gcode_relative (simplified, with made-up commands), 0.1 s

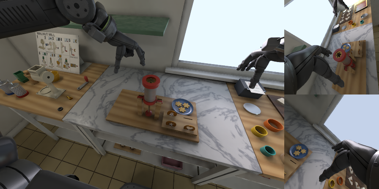R 508 -239 1139, 0 0 -100, 100 0 0, 81, tips 13 -10 103, 18 89 104, 3 90 105, -11 90 102, -24 88 86. L 442 143 1157, 0 0 -100, -70 71 0, 81, tips 13 11 103, 20 -89 104, 5 -90 105, -9 -34 55, -18 -33 50. Base. Head 14 46. Camera 131 20 1359, 68 17 -72, 25 -97 0

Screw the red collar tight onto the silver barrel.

M2
